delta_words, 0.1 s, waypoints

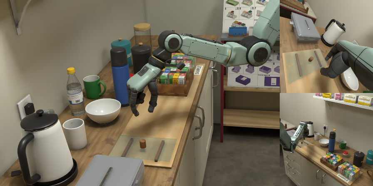R -41 634 1211, -3 100 -1, -91 -4 -41, 20, tips 20 29 148, 20 84 150, 8 52 89, -13 48 79. Camera 776, -4 42 91, 100 9 0

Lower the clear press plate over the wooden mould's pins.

R left 10 down 10 near 40 ccw 5 close 1t500500500i500500500m500500501r500500500
